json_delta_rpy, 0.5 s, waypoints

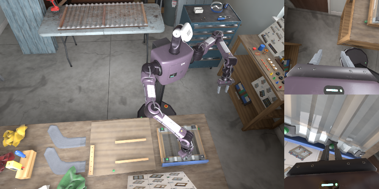R 656 -198 75, 26 3 -97, -12 99 0, 16. L 355 388 204, 35 -12 -93, -34 -94 -1, 62. Base. Camera 802 -670 1404, -50 28 -82, 46 89 2

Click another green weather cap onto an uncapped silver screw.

{"right": {"position": {"x": -1.1, "y": 0.0, "z": -9.4}, "rotation": {"roll": -0.1, "pitch": 0.1, "yaw": 0.0}, "grip": 0.00}, "left": {"position": {"x": 0.1, "y": 0.0, "z": -0.2}}}
